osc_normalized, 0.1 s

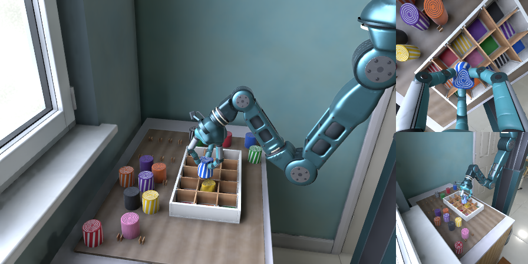R 484 -66 143, 14 -11 -98, -94 -33 -9, 31, tips 0 -23 152, 20 12 151, -21 12 151. Base. Camera 396 817 707, 11 -88 -46, -99 -14 3

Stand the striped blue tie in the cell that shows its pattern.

[-0.121, -0.073, -0.016, 0.001, 0.001, -0.018, 0.64, 0.000, 0.000, 0.000, 0.000, 0.000, 0.000, 0.000, 0.000, 0.000, 0.000, 0.000, 0.000]
